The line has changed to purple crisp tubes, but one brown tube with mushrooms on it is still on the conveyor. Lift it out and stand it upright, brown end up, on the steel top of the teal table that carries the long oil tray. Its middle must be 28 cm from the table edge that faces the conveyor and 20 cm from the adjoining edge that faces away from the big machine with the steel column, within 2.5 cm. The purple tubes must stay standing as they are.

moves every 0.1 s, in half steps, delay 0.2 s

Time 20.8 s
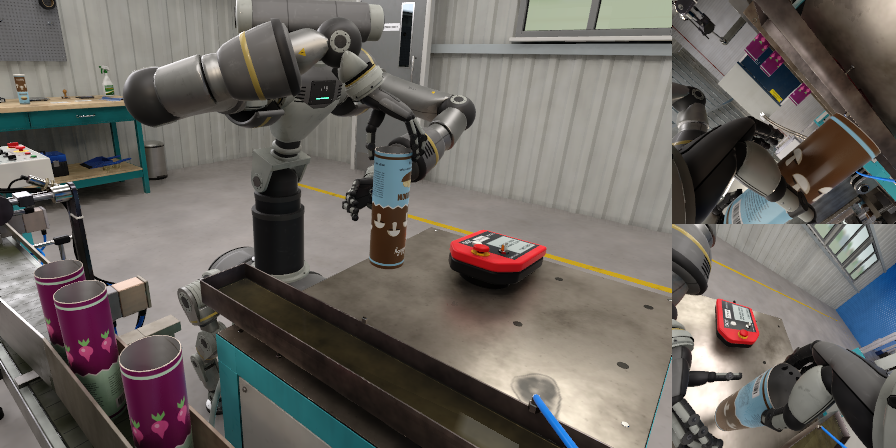C520 R526536439500600500600500505057t512508604i518575605m503579605r489575602l477574592e428514435 L525565441539500408592500539080t513510603i518411604m503410605r489410602l476412586e580530541

L508500479
L504500489
hold
hold
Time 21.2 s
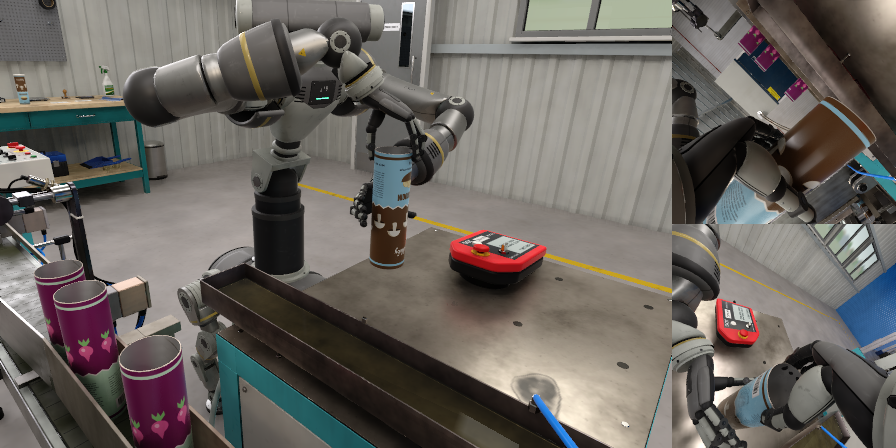C520 R526536439500600500600500505057t513508604i518575605m503579605r489575602l477574592e428514435 L526565437539500408592500539080t513510603i518411604m503410605r489410602l476412586e579531539

hold
L504500503t500497501i500503501m500503500r500504500l500502501
L507500504t500496501i500505501m500505500r500505500l500503502e502492502
Lt500495501m500505500r500505500e502492500
Lt500495500i500505500m500505500r500505500
